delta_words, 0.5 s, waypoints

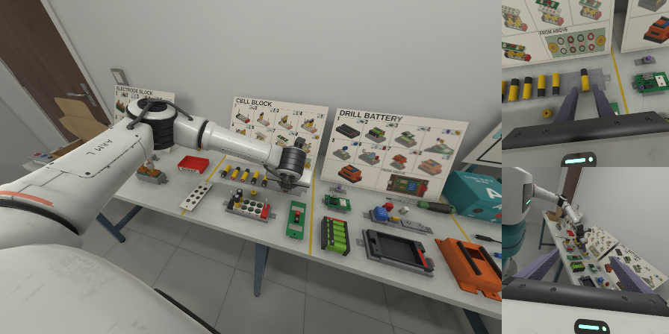R 426 176 -34, -58 21 79, 74 -26 62, 128. L 136 451 441, 17 82 54, 95 0 -30, 37. Base. Head 27 40. Camera 515, 0 64 77, 100 0 0

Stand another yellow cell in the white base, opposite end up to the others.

L right 5 down 37 away 16 tipaway 0 E499500
